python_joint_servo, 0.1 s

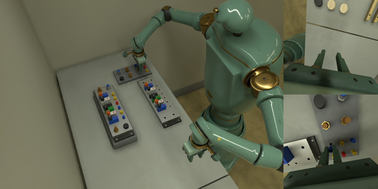R joints 79 66 -82 104 109 -97 61, 463 -362 860, 0 0 -100, 11 -99 0, 14. L joints 78 73 -61 116 132 -125 2, 424 367 982, 0 0 -100, 99 11 0, 36. Torso joints 290. Camera 722 759 1920, -15 -64 -75, -96 28 -5
right.servo_j([1.370, 1.155, -1.437, 1.816, 1.896, -1.693, 1.071])
right.gripper.move(0.014)
left.servo_j([1.364, 1.270, -1.069, 2.022, 2.302, -2.181, 0.030])
left.gripper.move(0.036)
torso.move(0.290)

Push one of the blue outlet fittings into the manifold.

right.servo_j([1.427, 1.149, -1.436, 1.873, 1.960, -1.770, 1.162])
right.gripper.move(0.000)
left.servo_j([1.363, 1.270, -1.068, 2.021, 2.302, -2.181, 0.028])
